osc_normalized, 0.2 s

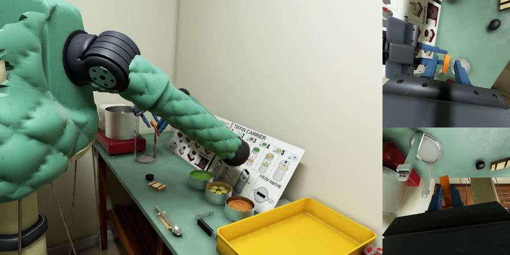R 657 -171 1039, -34 45 -83, -60 -78 -18, 21. L 626 -149 1079, 27 -43 -86, -64 59 -49, 40. Base. Camera -616 -657 1442, 93 23 -27, 26 -96 7

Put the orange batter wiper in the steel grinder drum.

[0.000, 0.000, 0.000, 0.000, 0.000, 0.000, 1.00, 0.000, 0.000, 0.000, 0.000, 0.000, 0.000, 1.00, 0.000, 0.000, 0.000]
